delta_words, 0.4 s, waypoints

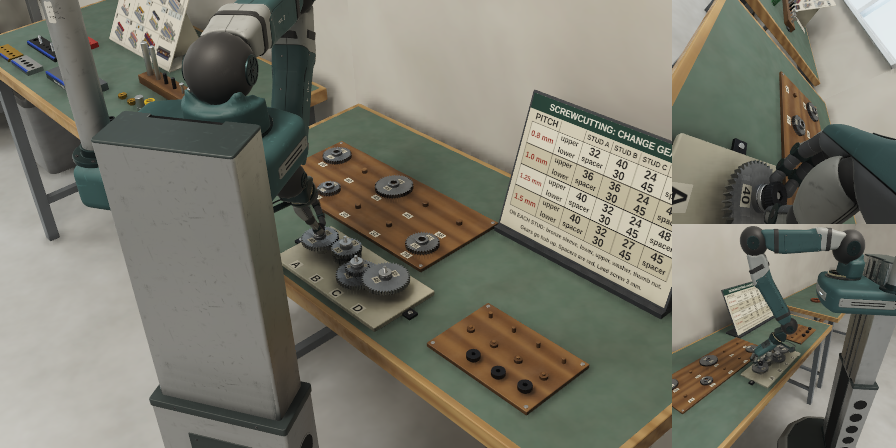R -143 1105 1621, 29 96 4, -7 -2 100, 17, tips 11 31 123, 24 64 125, 5 63 124. Base. Camera 1173, -5 56 83, 100 9 0

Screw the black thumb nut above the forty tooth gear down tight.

R right 1 up 1 away 1 cw 12 tipleft 9 close 15t508534484i497483494m501484493 B500500500
